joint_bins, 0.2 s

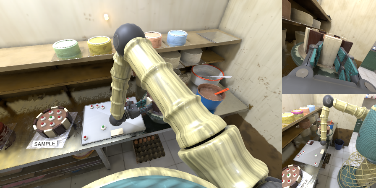R joints 110 -9 15 107 91 103 -2, 646 -252 1013, 21 -98 2, -98 -21 0, 46. Torso joints 788. Base. Camera 129 -27 1641, 69 -24 -69, -32 -95 0

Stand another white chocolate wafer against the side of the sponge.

128 128 128 128 128 128 128 139 128 128 128 128
